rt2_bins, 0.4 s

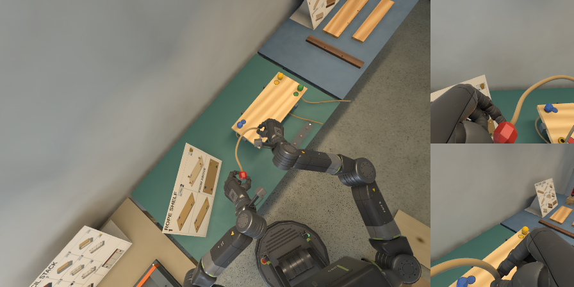R 668 -78 1242, 48 26 -84, 69 -71 17, 0, tips 14 38 126, 16 54 126, 7 45 63, -10 43 56, -22 42 51. L 525 86 1284, 34 -55 -76, -85 -52 0, 15, tips 15 -27 124, 15 -69 125, 6 -45 63, -10 -43 56, -22 -41 51. Base. Camera 380 152 2162, 34 -4 -94, -47 -87 -13

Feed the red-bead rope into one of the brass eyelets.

0 144 106 125 125 126 126 255 128 128 128 128 128 128 128 128 128 128 128 128 128 128 128 148 105 117 128 129 128 254 128 128 128 128 128 128 128 128 128 128 128 128 128 128 128 128 128 128
